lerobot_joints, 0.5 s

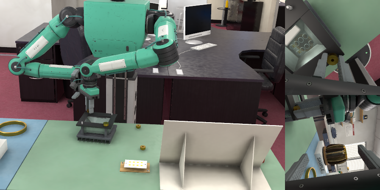R joints 14 48 -97 138 -82 -95 1, 319 -168 180, 100 0 0, 0 0 100, 110. L joints 83 9 -109 106 -103 73 -127, 420 -61 103, -1 -1 -100, -74 -67 1, 23. Torso joints 780. Base. Camera 2004 375 805, -93 -11 -35, -13 99 4
{"right_j1.pos": 13.9, "right_j2.pos": 48.4, "right_j3.pos": -97.2, "right_j4.pos": 138.2, "right_j5.pos": -81.5, "right_j6.pos": -94.6, "right_j7.pos": 0.9, "right_grip.pos": 100, "left_j1.pos": 82.7, "left_j2.pos": 8.8, "left_j3.pos": -108.8, "left_j4.pos": 106.4, "left_j5.pos": -102.9, "left_j6.pos": 72.8, "left_j7.pos": -127.2, "left_grip.pos": 21, "t1.pos": 780.1, "forward.pos": 0.0, "left.pos": 0.0, "turn_left.pos": 0.0}

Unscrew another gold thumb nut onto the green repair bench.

{"right_j1.pos": 13.9, "right_j2.pos": 48.4, "right_j3.pos": -97.2, "right_j4.pos": 138.2, "right_j5.pos": -81.5, "right_j6.pos": -94.6, "right_j7.pos": 0.9, "right_grip.pos": 100, "left_j1.pos": 77.5, "left_j2.pos": 10.2, "left_j3.pos": -103.6, "left_j4.pos": 106.7, "left_j5.pos": -107.0, "left_j6.pos": 78.5, "left_j7.pos": -61.1, "left_grip.pos": 0, "t1.pos": 780.2, "forward.pos": -0.1, "left.pos": 0.0, "turn_left.pos": 0.0}
